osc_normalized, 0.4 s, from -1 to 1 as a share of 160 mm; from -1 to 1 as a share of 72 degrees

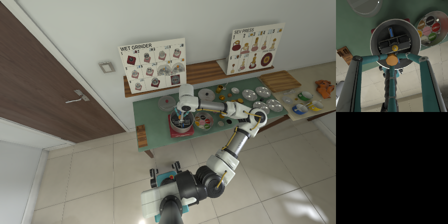R 470 -215 247, 0 0 -100, -79 -61 0, 32, tips 0 -22 198, 19 11 199, -20 12 199. Base. Camera 119 -25 1014, 48 -12 -87, -25 -97 0

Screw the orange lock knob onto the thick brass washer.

[0.018, -0.048, -0.001, -0.001, -0.003, -0.004, 0.80, 0.000, 0.000, 0.000, 0.000, 0.000, 0.000, 0.000, 0.000, 0.000, 0.000, 0.000, 0.000]
